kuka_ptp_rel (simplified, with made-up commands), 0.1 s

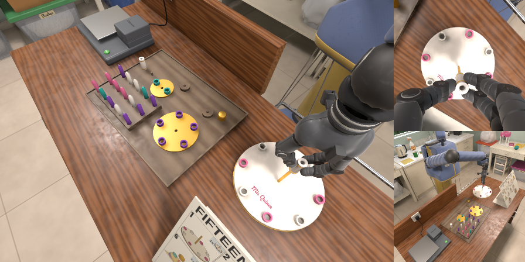R joints 116 6 -107 108 -66 22 58, 615 162 171, -3 3 -100, -70 72 5, 9, tips 0 -16 176, 15 16 178, -15 14 178. Torso joints 574. Camera 898 178 594, -26 -43 -86, -85 52 0

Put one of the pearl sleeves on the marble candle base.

PTP_REL {A1 -1.30, A2 -0.37, A3 -0.90, A4 -0.13, A5 0.63, A6 -1.52, A7 -0.01}
GRIP(0.0)
SET_torso({t1 1.1})
